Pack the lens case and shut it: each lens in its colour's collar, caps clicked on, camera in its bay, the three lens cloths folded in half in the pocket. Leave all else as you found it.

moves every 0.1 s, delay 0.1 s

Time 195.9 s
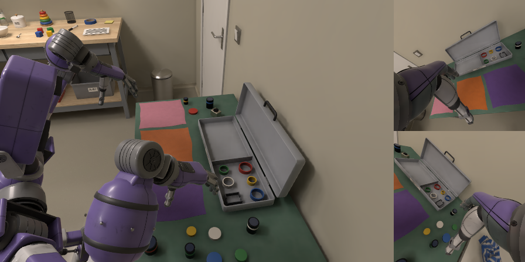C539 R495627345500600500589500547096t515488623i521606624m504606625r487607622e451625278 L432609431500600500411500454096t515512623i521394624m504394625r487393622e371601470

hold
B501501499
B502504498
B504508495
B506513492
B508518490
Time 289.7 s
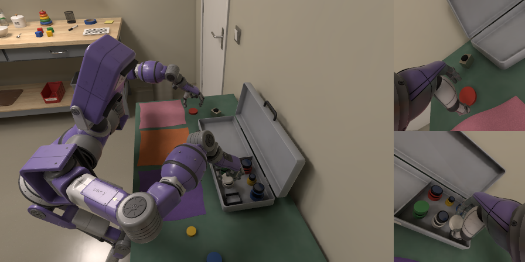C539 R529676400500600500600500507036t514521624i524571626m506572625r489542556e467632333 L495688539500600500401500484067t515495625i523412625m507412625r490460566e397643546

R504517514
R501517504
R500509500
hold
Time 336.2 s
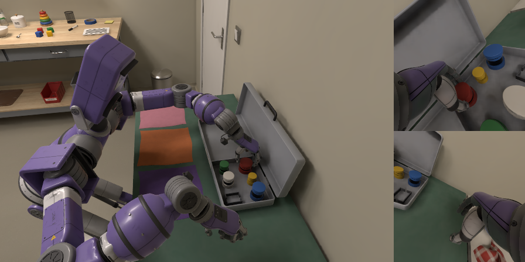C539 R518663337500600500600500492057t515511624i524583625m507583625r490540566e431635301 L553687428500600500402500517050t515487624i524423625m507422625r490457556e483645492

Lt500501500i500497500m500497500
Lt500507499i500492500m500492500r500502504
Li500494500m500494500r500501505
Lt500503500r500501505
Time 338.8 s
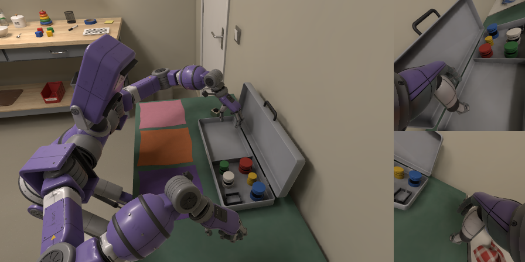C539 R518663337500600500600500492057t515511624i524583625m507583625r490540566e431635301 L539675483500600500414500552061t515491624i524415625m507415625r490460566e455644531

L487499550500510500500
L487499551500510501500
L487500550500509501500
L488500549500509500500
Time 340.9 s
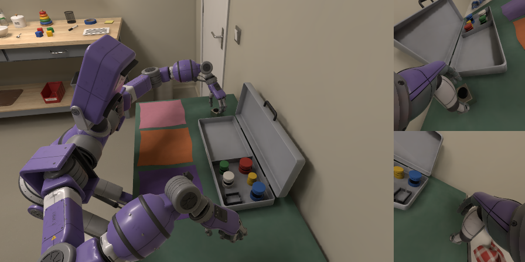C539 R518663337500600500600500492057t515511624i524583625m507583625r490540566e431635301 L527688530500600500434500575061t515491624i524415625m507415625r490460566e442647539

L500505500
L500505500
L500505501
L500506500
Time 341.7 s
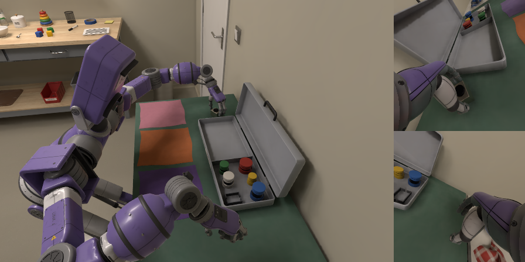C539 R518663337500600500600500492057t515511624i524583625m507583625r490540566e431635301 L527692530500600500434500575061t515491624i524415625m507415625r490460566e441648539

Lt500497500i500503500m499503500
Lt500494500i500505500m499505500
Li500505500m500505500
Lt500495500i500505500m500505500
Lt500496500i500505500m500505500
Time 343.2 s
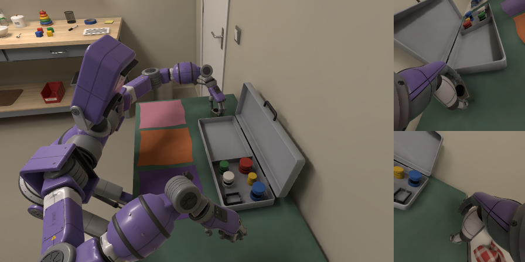C539 R518663337500600500600500492057t515511624i524583625m507583625r490540566e431635301 L527692530500600500434500575044t515483624i524424626m507423625r490460560e441648539

L500498500r500499498
L500488500
L500474500
L500460499r500499499
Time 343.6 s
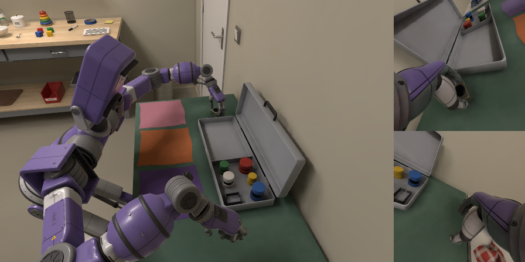C539 R518663337500600500600500492057t515511624i524583625m507583625r490540566e431635301 L527691530500600500434500575044t515483624i524424626m507424625r490459557e442648539

L500454495500499500500
L501462481500496501500
L502476464500492501500m499513496r500499499
L503490452500490500500e494496503
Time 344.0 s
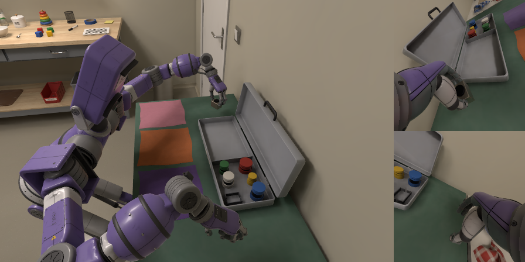C539 R518663337500600500600500492057t515511624i524583625m507583625r490540566e431635301 L527675527500600500433500574044t515483624i524424626m507424625r490458557e443644539

L503496447499489500500
L503499447499489500500
L503500447500489500500
L503499446500489500500
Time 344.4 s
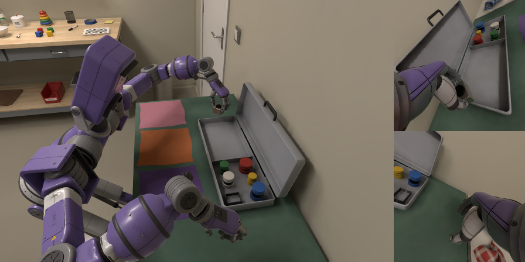C539 R518663337500600500600500492057t515511624i524583625m507583625r490540566e431635301 L528672507499600500422499563044t515483624i524424626m506424625r490457556e442643539

L503499447499489500500
L503499448499489500500
L503499447500489500500e521496487
L503499447500489500500
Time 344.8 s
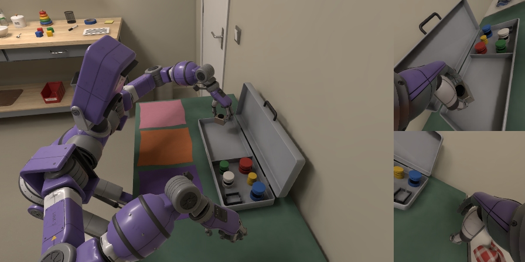C539 R518663337500600500600500492057t515511624i524583625m507583625r490540566e431635301 L530672485499600500414499550044t515483624i524424626m506424625r490457556e449644536

L503499447500489499500
L503500447500489500500
L503499448499489500500
L503499447499489500500e533493466
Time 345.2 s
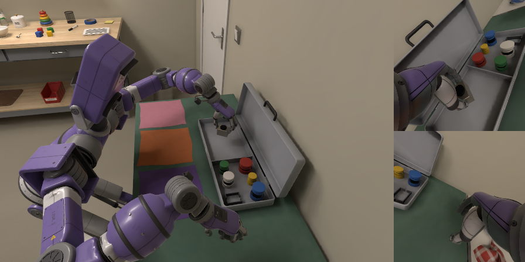C539 R518663337500600500600500492057t515511624i524583625m507583625r490540566e431635301 L531672463500600500407500536044t515483624i524424626m506424625r490457556e460642527

L503499448500489499500e531491464
L503498448500489499500
L503499447500489500500
L503499448500489500500
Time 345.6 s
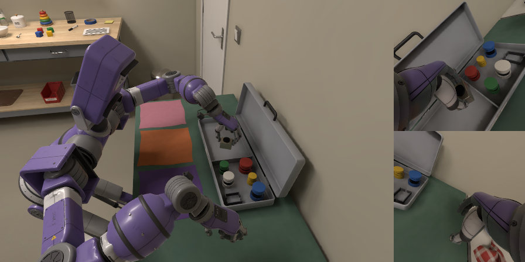C539 R518663337500600500600500492057t515511624i524583625m507583625r490540566e431635301 L532671439500600500402500519044t515483624i524424626m506424625r490457556e476639508

L503499448500489500500
L503499446500489500500e520492446
L503499447500489500500e516490443
L503499447500489499500e512491441
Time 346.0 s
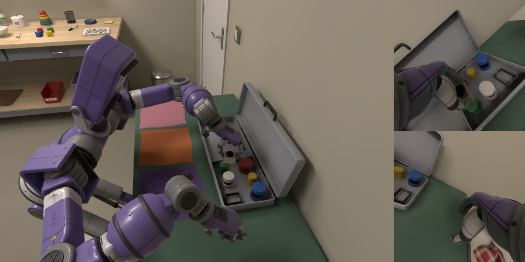C539 R518663337500600500600500492057t515511624i524583625m507583625r490540566e431635301 L533671420499600500400499505044t515483624i524424626m506424625r490457556e483638492

L503499448500489499500e507493441
L502502448500489499500
L502505451500490499500
L501519466500494500500
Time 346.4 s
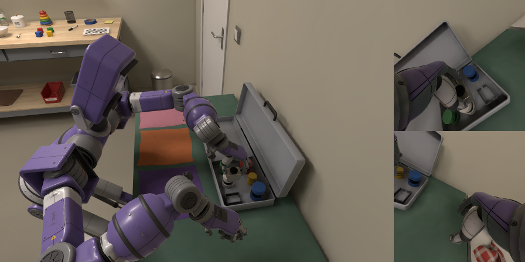C539 R518663337500600500600500492057t515511624i524583625m507583625r490540566e431635301 L535671398500600500401500489044t515483624i524424626m506424625r490457556e486635467

L501531483500497500500
L501533497
L500526500
L500514500
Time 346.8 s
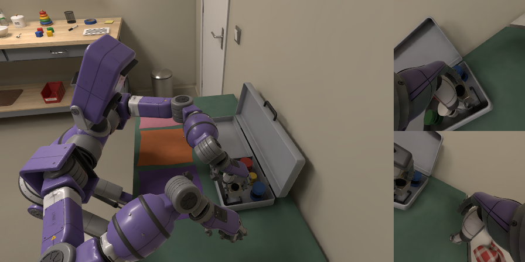C539 R518663337500600500600500492057t515511624i524583625m507583625r490540566e431635301 L535681389499600500401499483044t515483624i524424626m506424625r490457556e486640457

L500506500t503473494m499512497
hold
hold
hold
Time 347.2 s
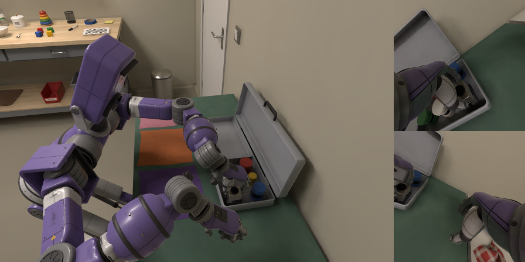C539 R518663337500600500600500492057t515511624i524583625m507583625r490540566e431635301 L535685389500600500401500483044t515483624i524424626m506424625r490457556e486642457

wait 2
L500500500e500496500
L500502500
L501503500
L501505500
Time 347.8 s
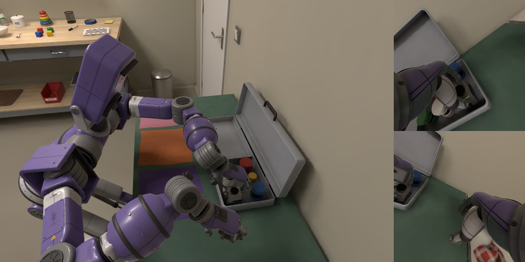C539 R518663337500600500600500492057t515511624i524583625m507583625r490540566e431635301 L535686389500600500401500483044t515483624i524424626m506424625r490457556e486641457

L500504500
L500504500
L500504500
L500505500500499500500
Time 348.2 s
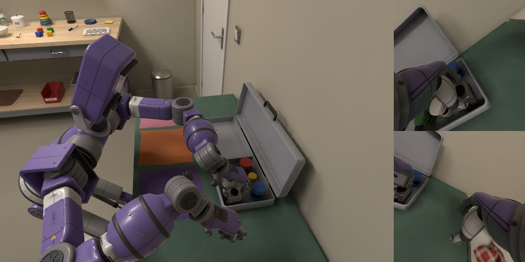C539 R518663337500600500600500492057t515511624i524583625m507583625r490540566e431635301 L535687389500600500401500483044t515483624i524424626m506424625r490457556e486642457

L499505500
L500505500
L500504500
L500504500
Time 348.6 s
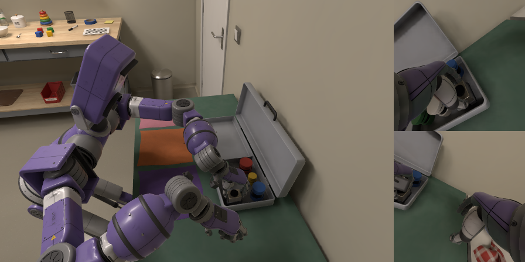C539 R518663337500600500600500492057t515511624i524583625m507583625r490540566e431635301 L535690389500600500402500482044t515483624i524424626m506424625r490457556e486644457

hold
L500501500
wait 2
L500501500t501486498i499507499m500506499
Lt500501500i500501500m500501500
Li500499500m500499500
Lt500501500i500498500m500498500
Lt500501500i500498500m500498500
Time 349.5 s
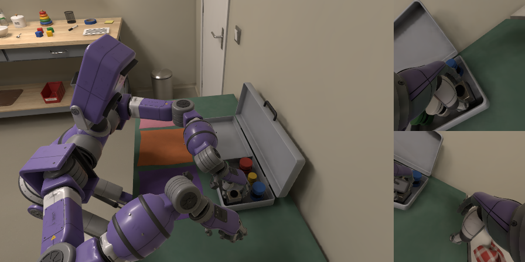C539 R518663337500600500600500492057t515511624i524583625m507583625r490540566e431635301 L535690389500600500402500483048t515485625i524422626m506422625r490457556e486644457

L500501500t500502500i500497500m500497500
Lt500504500i500496500m500496500r500502504
Lt500503500i500497500m500498500r500501505
Lt500501500i500499500r500501505
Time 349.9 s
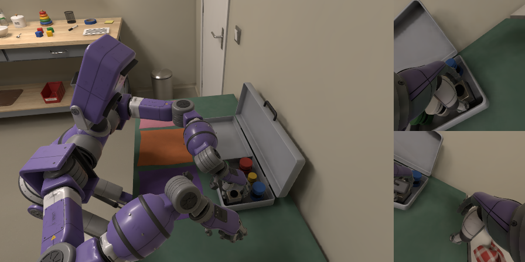C539 R518663337500600500600500492057t515511624i524583625m507583625r490540566e431635301 L535691389500600500402500483055t515488625i524418626m506418625r490458558e486645457

Lr500501505
Lr500501505
Lr500501504
hold
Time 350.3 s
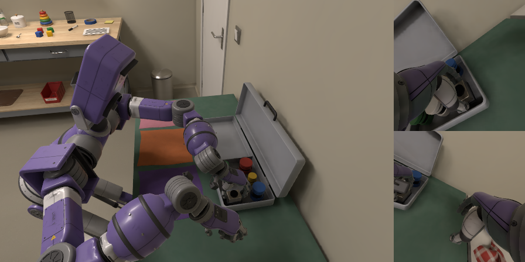C539 R518663337500600500600500492057t515511624i524583625m507583625r490540566e431635301 L535691389500600500402500483055t515488625i524418626m506418625r490459565e486645457

hold
R494502498 L500487500
R486504496 L499474499
R479506493 L494463497500502500500
R475507492 L485462495500503500500e499478500
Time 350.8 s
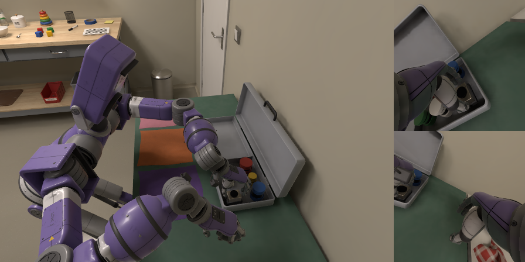C539 R516664336500600500600500492057t515511624i524583625m507583625r490540566e429635300 L535686389500600500402500482055t515488625i524418626m506418625r490460566e486642457

R473508491 L472472491500505500500e499482502
R473509491 L459486486500506500500
R473509491 L453496483500508500500
R474508492 L452498483500508500500e499497495
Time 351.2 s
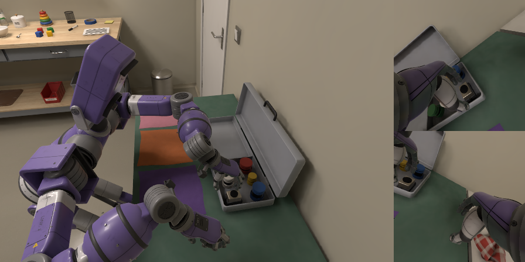C539 R505667333501600500600499491057t515511624i524583625m507583625r490540566e418638296 L524674385500600499401500489055t515488625i524418626m506418625r490460566e486636457

R473508491 L451498483501508501500e497486493
R473508491 L451497483501508501500e496483490
R475508492 L455497485500507501500e495480490
R478507493 L460498487500507501500e493477489
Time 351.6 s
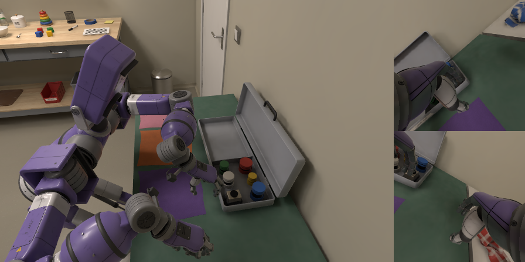C539 R494670329501600500600499491057t515511624i524583625m507583625r490540566e406641294 L505673379501600500400501500055t515488625i524418626m506418625r490460566e485632454

R483505494 L468498489500505501500e492475490
R487504496 L476499491500504501500e494485490
R492503498 L486500495
L496500499500501500500
